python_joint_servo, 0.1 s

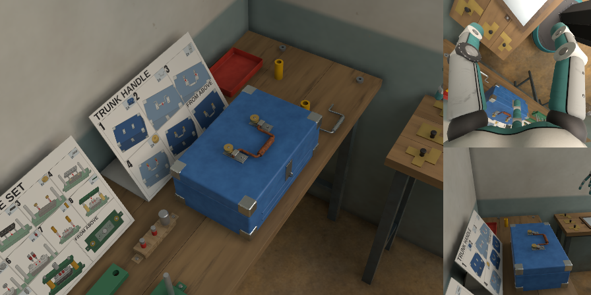R joints 41 16 119 0 45 -131, 395 -297 323, 0 0 -100, 0 100 0, 158, tips 0 -90 147, 85 -28 147, 53 73 147, -53 73 147, -85 -28 147. Torso joints 860. Base. Camera 163 773 1213, 48 -45 -75, -73 -68 -5
arm.servo_j([0.723, 0.287, 2.077, -0.001, 0.779, -2.293])
arm.gripper.move(0.158)
arm.move_thumb(0.000, -0.090, 0.147)
arm.move_index(0.085, -0.028, 0.147)
arm.move_middle(0.053, 0.073, 0.147)
arm.move_ring(-0.053, 0.073, 0.147)
arm.move_little(-0.085, -0.028, 0.147)
torso.move(0.860)
base.move(0.000, 0.000, 0.000)

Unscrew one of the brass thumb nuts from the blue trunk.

arm.servo_j([0.722, 0.288, 2.076, -0.001, 0.779, -2.291])
base.move(0.016, 0.001, 0.000)
